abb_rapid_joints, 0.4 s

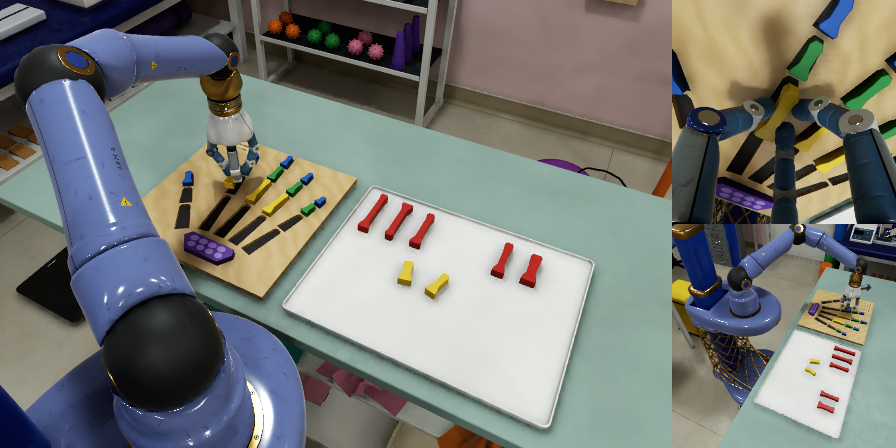R joints -63 64 -57 79 56 67 81, 533 294 47, 0 0 -100, 15 -99 0, 15, tips 0 -17 147, 13 9 146, -12 8 145. Torso joints 499. Base. Camera -113 -287 741, 62 34 -71, 48 -88 -1
MoveAbsJ [-63.2,64.4,-57.0,78.6,55.7,66.7,81.1], vmax, fine, tool0;
g_MoveTo 15.3;
Set_thumb [0.0,-17.4,147.0];
Set_index [12.7,8.6,145.8];
Set_middle [-11.8,8.0,145.3];
Set_torso [499.5];
Set_base [0.0,0.0,0.0];

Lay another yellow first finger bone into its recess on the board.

MoveAbsJ [-63.1,65.1,-56.4,79.1,56.3,65.6,81.4], vmax, fine, tool0;
g_MoveTo 11.7;
Set_thumb [0.0,-13.8,145.0];
Set_index [13.2,5.8,145.5];
Set_middle [-12.7,6.0,145.2];
Set_base [0.1,0.2,0.0];
